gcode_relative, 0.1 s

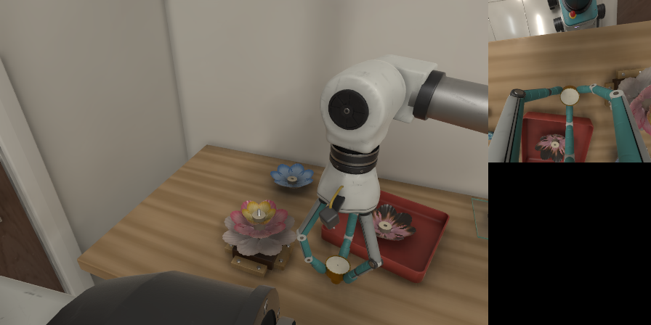R 424 -160 46, 1 0 -100, 70 71 1, 34, tips 0 -23 198, 20 12 199, -21 12 199. Camera 20 -143 487, 81 27 -52, 29 -96 -4

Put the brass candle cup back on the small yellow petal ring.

G91 G1 X2.8 Y6.8 Z15.4 A0.2 B-3.4 C1.0 S19.0
